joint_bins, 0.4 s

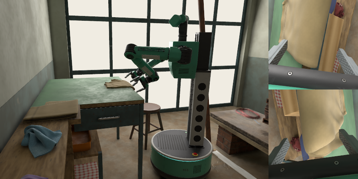R joints 50 72 -81 123 26 -14 -38, 532 -224 803, 62 62 -48, 47 19 86, 108. L joints 95 -6 -132 124 -153 101 66, 459 -30 803, 88 -3 -48, -48 -19 -86, 108. Torso joints 553. Base. Camera 331 1747 1225, 7 -97 -25, -100 -8 1

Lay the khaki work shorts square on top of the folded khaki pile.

95 117 159 117 93 138 143 250 125 123 116 119 117 135 130 250 128 128 128 128
